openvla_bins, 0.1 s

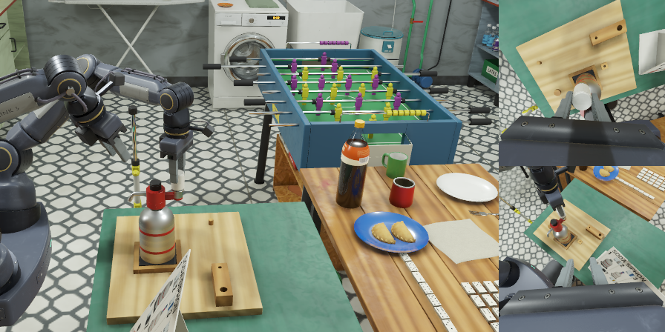R -282 -29 1238, 28 61 75, 78 32 -55, 30. L -195 25 1559, -5 89 46, -30 42 -85, 34. Base. Camera 1041, 5 -89 -46

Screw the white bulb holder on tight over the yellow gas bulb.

128 128 128 128 128 128 70 128 128 128 128 128 128 112 128 128 128
